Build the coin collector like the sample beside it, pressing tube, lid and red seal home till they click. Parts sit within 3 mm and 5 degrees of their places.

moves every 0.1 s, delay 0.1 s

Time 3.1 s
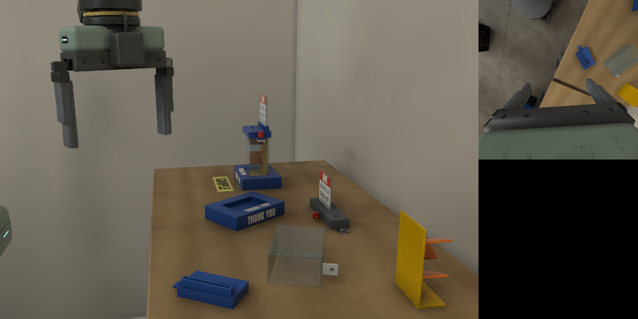C514 R463530395500600499578501563110e379469430

hold
R502503505
R504507513500501500500
R509513526501503499500
R514519538502507498500
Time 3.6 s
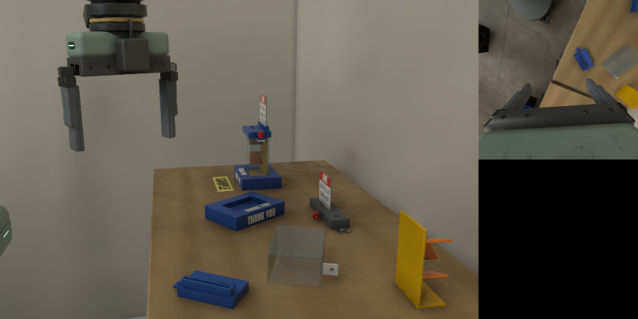C514 R465533402501600499579500561110e380468432

R517524547503511497500
R518525551504515496500
R517526552505518496500
R518526553507520496500
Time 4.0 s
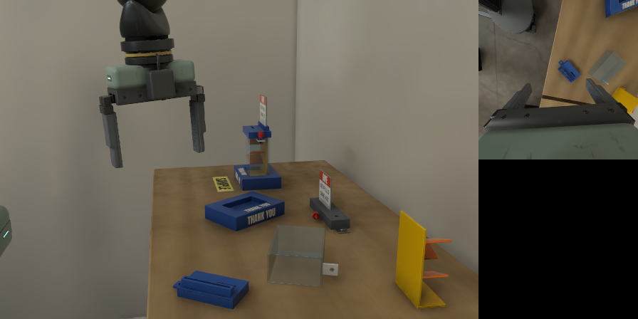C514 R473544424506600504591492542110e382467438

R519525553508523496500
R519526553509525496500
R519526553510526496500
R519525553511527496500
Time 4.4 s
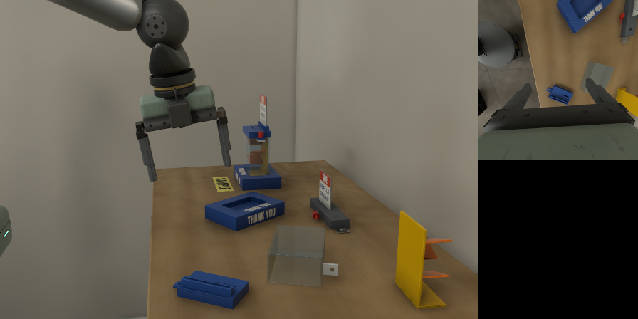C514 R481556447516598513599484504110e387468442

R519525553513528497500
R519525552514529498500
R519526552515529498500
R519527553516528499500
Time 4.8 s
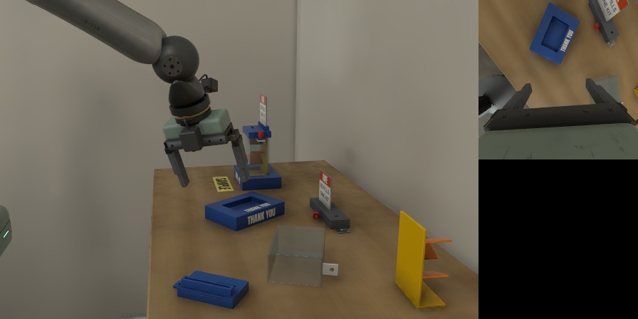C514 R489568471527593524590485458110e394470447

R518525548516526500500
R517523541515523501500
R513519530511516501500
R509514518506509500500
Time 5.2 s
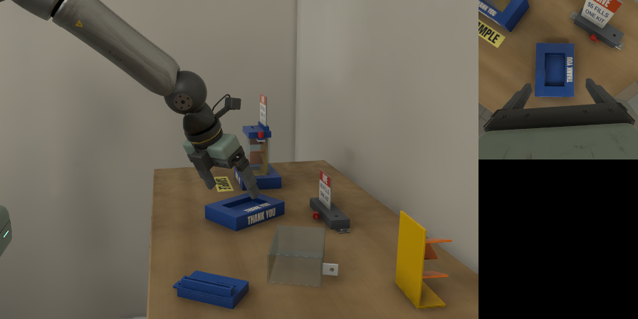C514 R496578489535588533570498429110e403475451

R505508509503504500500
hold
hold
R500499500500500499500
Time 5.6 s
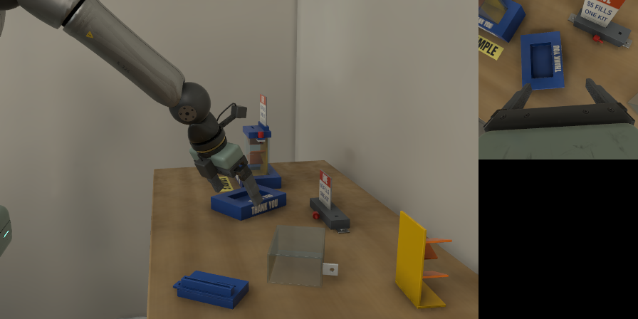C514 R497580492537587534568500426110e405476451

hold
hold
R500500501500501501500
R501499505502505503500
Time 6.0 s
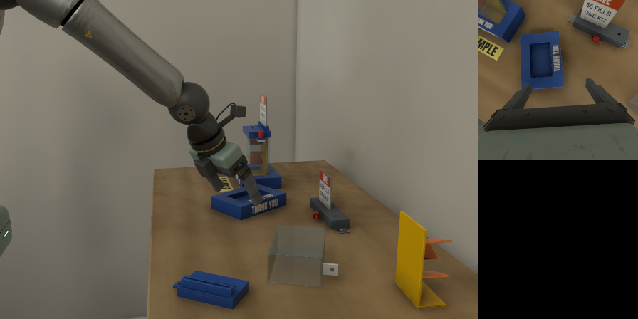C514 R497580492537587533567500426110e405476452

R503498509504512506500
R505497511506523511500
R505496513508532516500
R505496512509536517500
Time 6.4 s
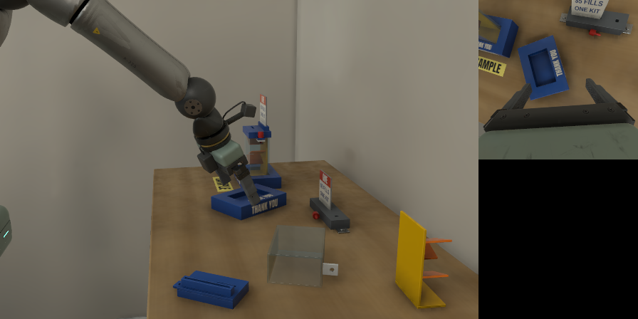C514 R499579497533590530538516409110e407476461

R504497510508538517500
R503498509507539516500
R503497509507540515500
R502497507506540515500
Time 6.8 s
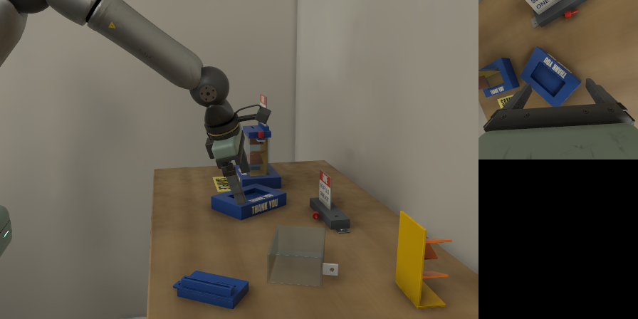C514 R501577501526594523475530408110e408477474

R502497507505540514500
R503498507505541513500
R502498507504542513500
R502498507503542512500
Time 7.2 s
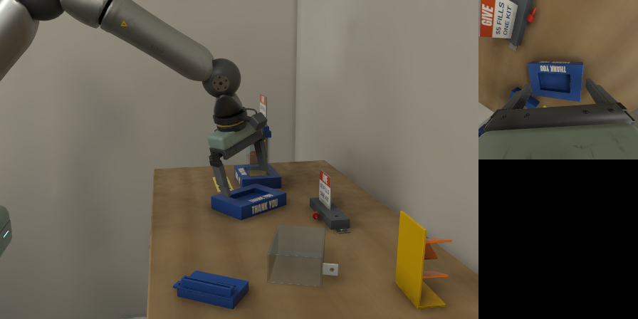C514 R502576504518597516421524444110e410480485

R502499507502541511500
R502499506501542510500
R502500506500542509500
R501500506499542509500
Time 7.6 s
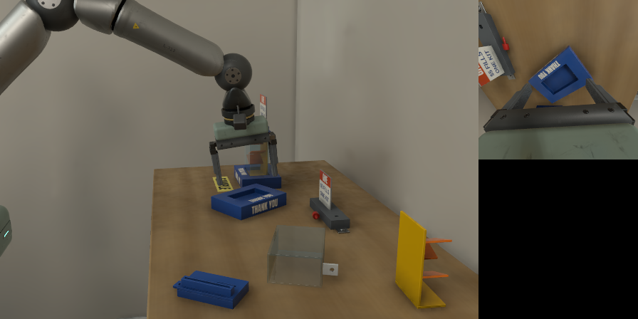C514 R502576507510599509401510504110e412486494

R502501506499543508500
R502502506498542507500
R501504505497538506500
R501506503497528504500
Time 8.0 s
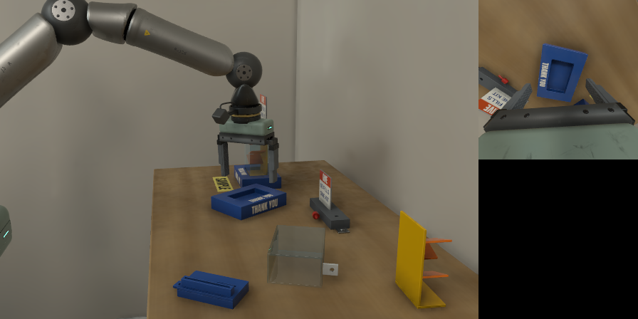C514 R503576510502600502421500562110e415493502

R501507502498517502500
R500505501499508501500
hold
hold
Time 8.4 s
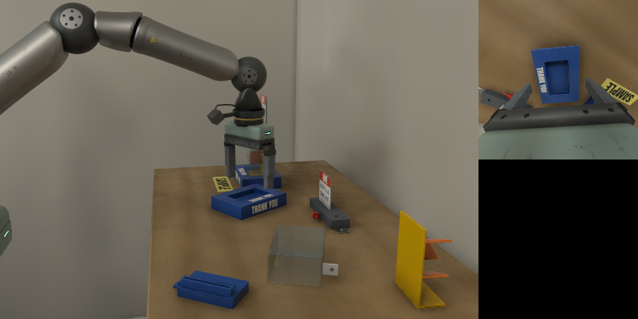C514 R503578510500600500432500574110e416495504

hold
R500505500
R500511500
R500517500
R500520499
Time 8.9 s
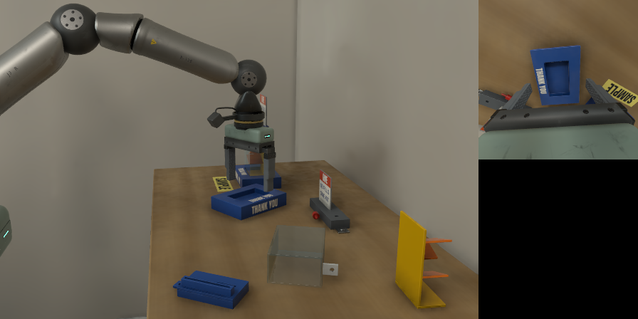C514 R503582510500600500432500574110e417497505

R500520499
R500516500
R500510500
R500507500
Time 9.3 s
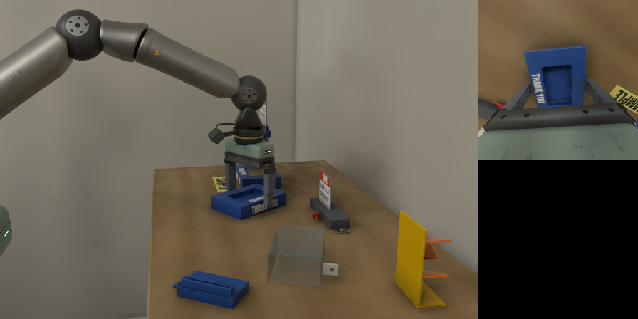C514 R503589510500600500432500574110e419499505

hold
hold
R500500500500500500460
R500500500500500500460
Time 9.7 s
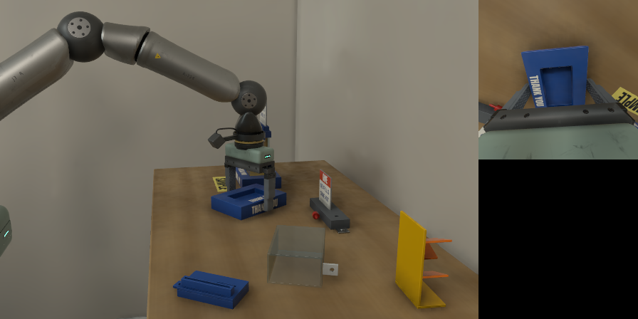C514 R503591510500600500432500574110e419499506

R500500500500500500460
R500500500500500500490
R500500500500500500490
R500500500500500500490
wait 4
R500494500
R500489500500498500500
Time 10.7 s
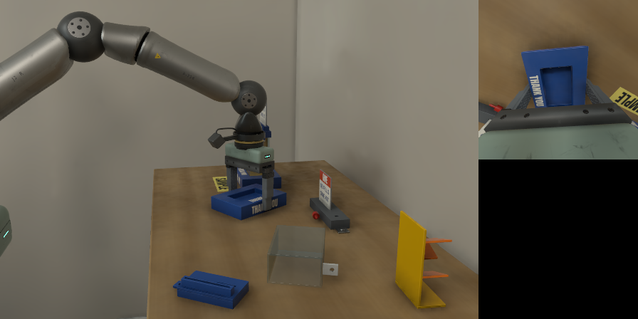C514 R503591510500600500432500574100e419499505

R500483500500490500500
R500482500500480499500
R500481500501474499500
R500485500501470500500
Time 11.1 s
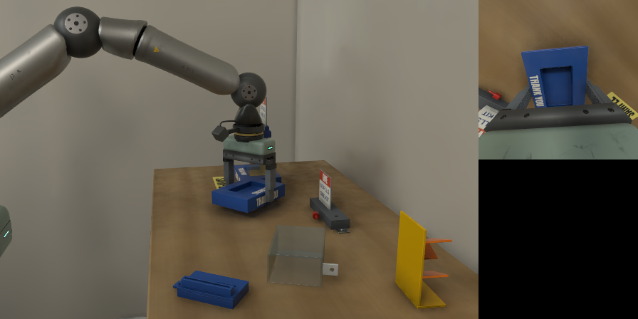C514 R503585510500600500415500553100e418496503

R500490499500469500500
R500493500500469500500
R500493500500469500500
R500494499500469500500
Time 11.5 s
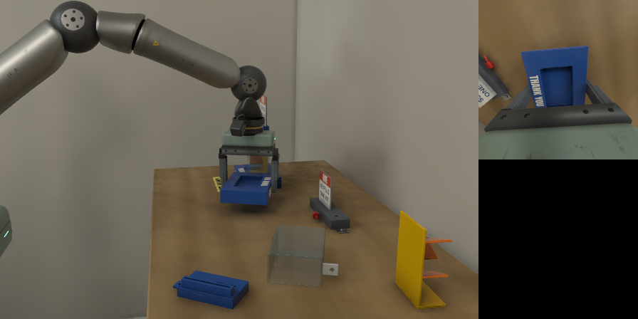C514 R503583510500600500401500512100e418495500

R500495500500469500500
R500495500500468500500
R500496500500468500500
R499497499500469500500
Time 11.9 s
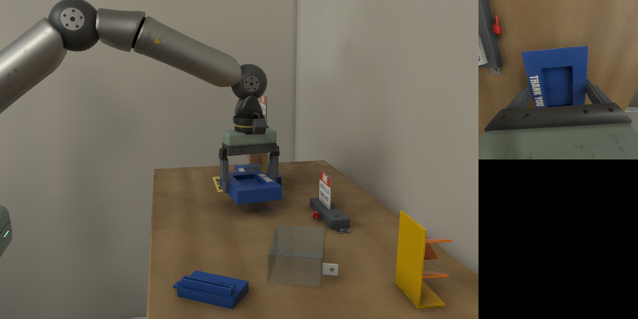C514 R503582510500600500410500457100e419493496

R499497500500469500500
R499497500500468500500
R500498500500468500500
R500499499500469500500
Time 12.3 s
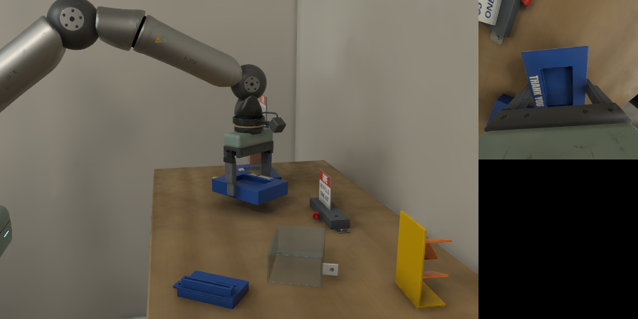C514 R503582510500600500436500423100e420493493

R500499500500469500500
R499500500500468500500
R499501500500468500500
R500502499500469500500
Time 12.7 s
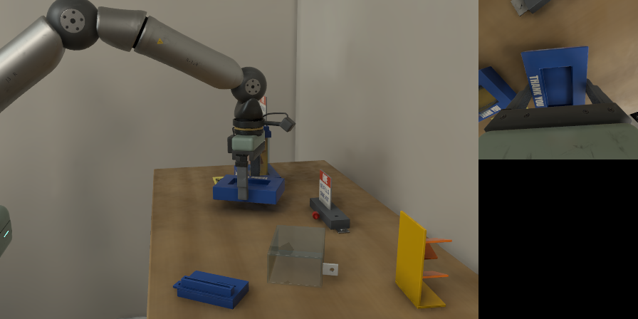C514 R503584510500600500487500401100e421493489

R500503500500472500500
R500504500500476500500
R499504500500483500500
R499503500500491500500
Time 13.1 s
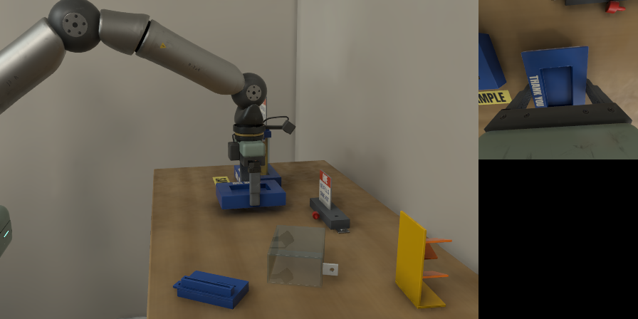C514 R503587510500600500521500402100e423494487

R500500500500497500500
R500498500
R499496500500500500500
R499496500
hold
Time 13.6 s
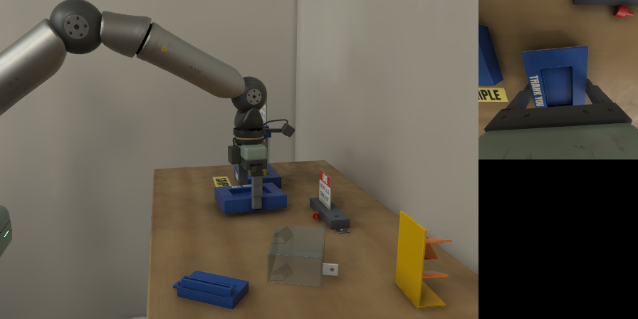C514 R503589510500600500527500404100e423495486

hold
R500498500
R500500499501499500500
R500501499
R499502500
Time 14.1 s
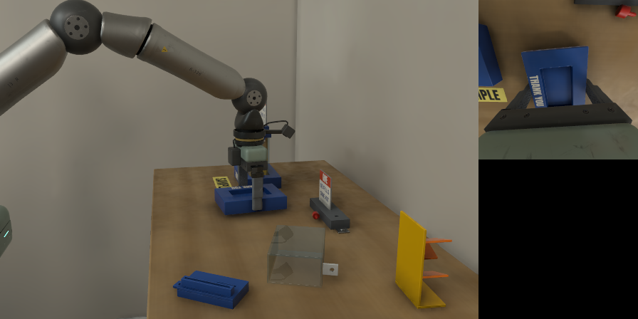C514 R504590509500600500527500404100e424495486

R499502501
hold
R499499500
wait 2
R500497500500500500500
hold
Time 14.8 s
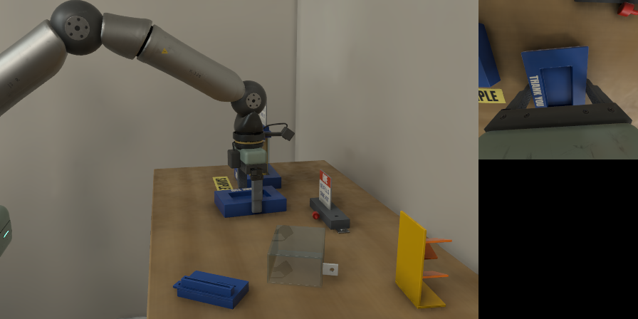C514 R503591510500600500527500404100e424495486

hold
hold
R500500500500500500510
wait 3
R499497500
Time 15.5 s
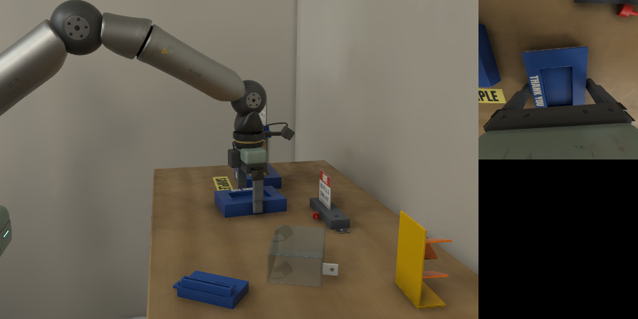C514 R503591510500600500527500404110e424495486

R499489500
R502480495501500499500
R508473482501500496500
R515471467501501492490
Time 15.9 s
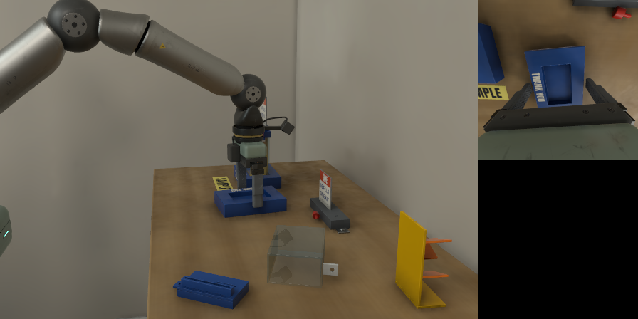C514 R504586509501600501527500404110e422493485

R521474454501503489500
R524479446502503486500
R526483443502503485500
R527484442502503485500
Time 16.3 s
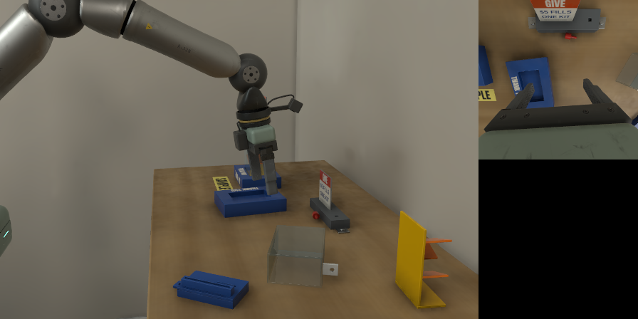C514 R514574487520598503524498403100e417485472

R527487442502502486500
R527488442502502485500
R528489443502503485500
R527489442503503485500
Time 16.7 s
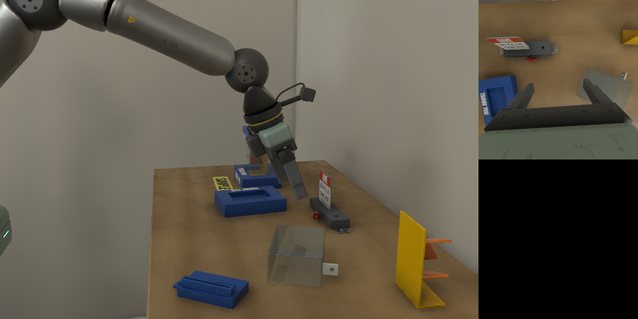C514 R525568464539592505520497402100e417484463

R528490442503503485500
R528491441503503485500
R529493443503502485500
R529494444503502485500
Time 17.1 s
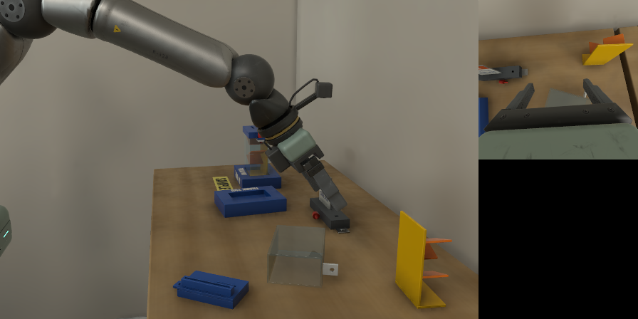C514 R539564435561579507514498401100e419491442

R528496448503502486500
R525498456503502489500
R520501471502501492500
R513502486
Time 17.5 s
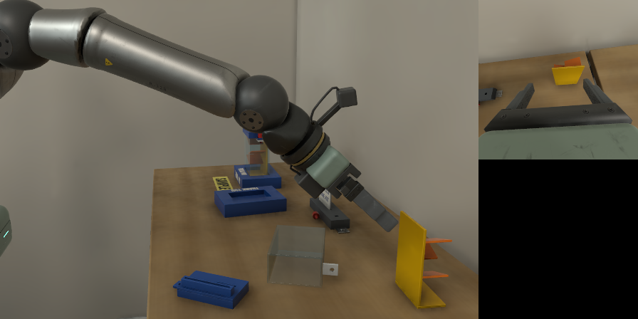C514 R551562414574566508511500401100e422503429

R506501495500500498500
hold
R499501501
hold
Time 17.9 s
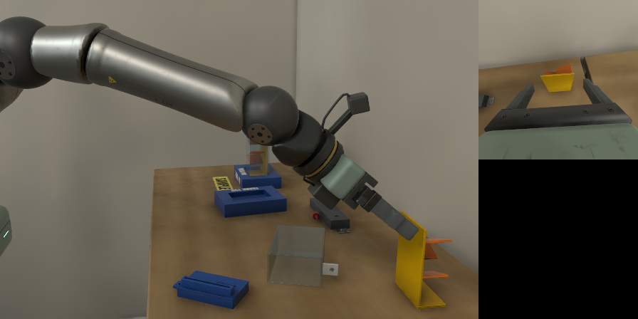C514 R553563412576564509512500401100e423505428

R500500500
R502501500
R505505501
R510509502
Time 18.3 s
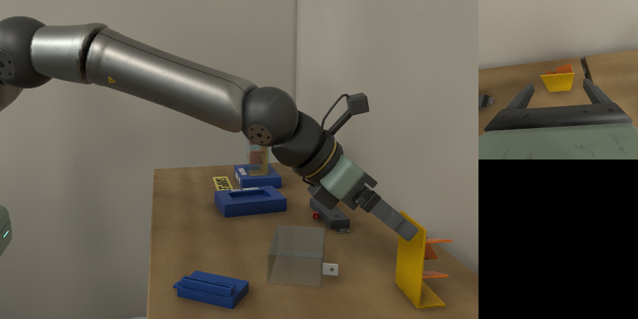C514 R554563412576564509511500401100e424506428

R514512502
R516513502500500500489
R515512502
R511509501500500500495
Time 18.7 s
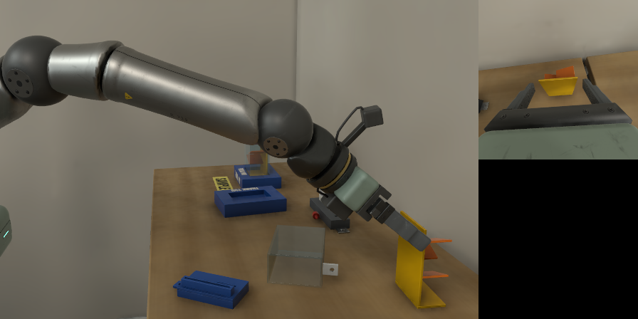C514 R560568413576564509511500401089e430515430

R507506501
R504504500
hold
hold
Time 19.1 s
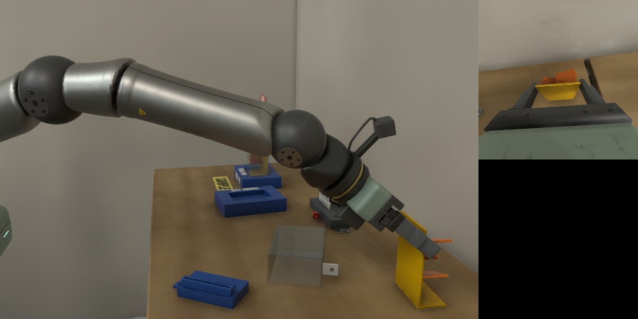C514 R563571413576564509511500401084e431519431

R500499500500500500487
hold
hold
hold
R499491502500500500495
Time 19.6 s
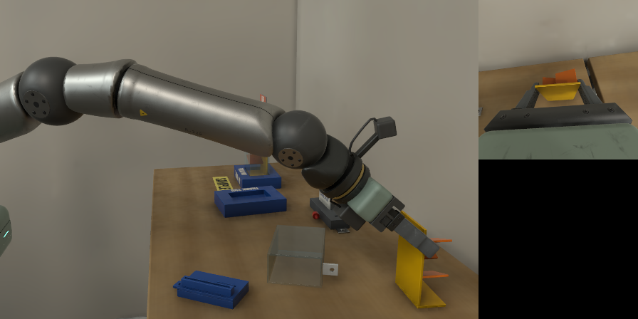C514 R563571413576564509512500401076e432519431

R497481506499498501500
R489473520498490504500
R480470535496483506500
R473473546495478508500
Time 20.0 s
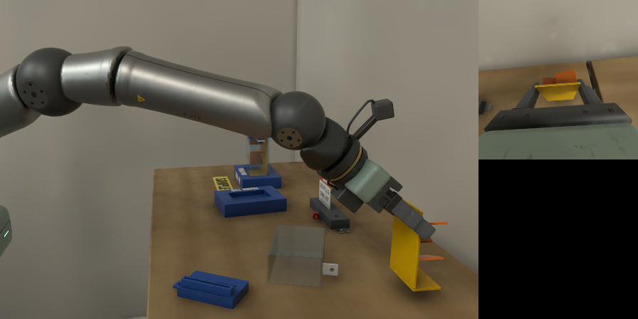C514 R559562420572568515522498402076e428511432

R469478552496474508500
R468484555497471508500
R466487556497470507500
R466491558499470506500
